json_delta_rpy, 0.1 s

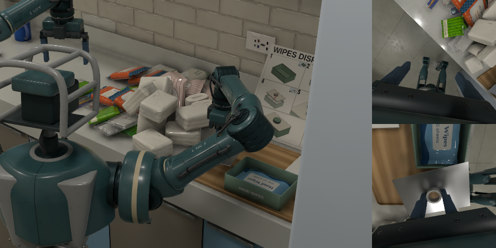R 332 -397 98, 1 -1 -100, -96 29 -1, 34. L 439 88 283, 0 0 -100, 0 -100 0, 110. Base. Camera -1127 -458 943, 87 10 -47, 13 -99 2

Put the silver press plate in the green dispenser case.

{"right": {"position": {"x": -10.4, "y": -13.3, "z": 2.8}, "rotation": {"roll": 0.1, "pitch": 0.0, "yaw": 9.9}, "grip": 0.00}}
